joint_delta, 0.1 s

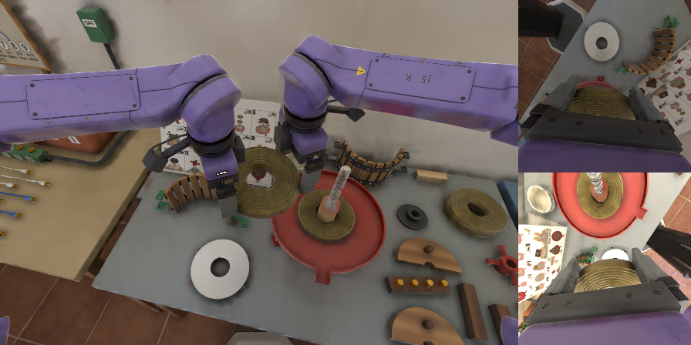R joints 117 32 78 105 78 106 106, 448 -74 361, 1 -1 -100, -94 -35 -1, 94. L joints 117 35 81 115 79 107 153, 394 72 362, -1 1 -100, 94 34 0, 94. Torso joints 797. Base. Head 0 52. Camera 126 0 756, 62 0 -79, 0 -100 0

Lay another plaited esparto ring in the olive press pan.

R497498505500506499508500 L498499505500498492510500 B500500487 E500499
